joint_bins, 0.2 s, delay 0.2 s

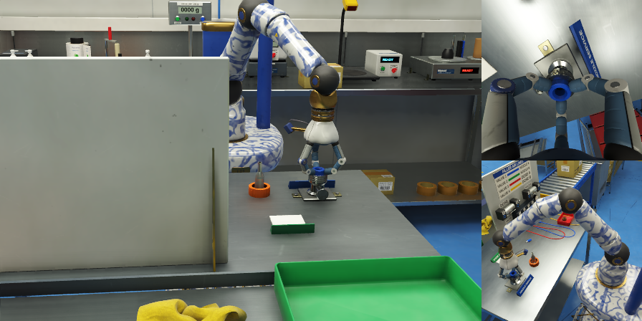R joints -15 34 14 91 -10 56 -88, 517 215 914, 1 0 -100, -50 87 0, 28, tips 0 -25 131, 18 10 131, -19 10 131. Torso joints 497. Base. Camera 1826 -144 1400, -94 11 -32, 11 99 1

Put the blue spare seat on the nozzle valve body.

128 128 128 128 128 128 128 60 128 116 133 142 137 137 113 137 137 128 128 128 128
